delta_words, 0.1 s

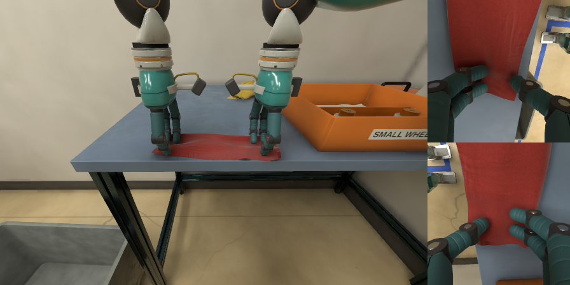R 104 182 289, 0 100 1, -1 -1 100, 26, tips 0 -22 145, 12 21 147, -12 21 147. L -97 181 288, 0 100 1, 1 1 -100, 26, tips 0 22 145, 12 -21 147, -12 -21 147. Base. Head 0 32. Camera 200, 0 53 85, 100 0 0

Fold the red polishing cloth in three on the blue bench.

R right 1 down 2 near 5 tipaway 0 open 1t500500500i500499500m500500500 L down 1 near 8 tipaway 0 open 1t500500500i500499500m500500500 B500500500 E501500
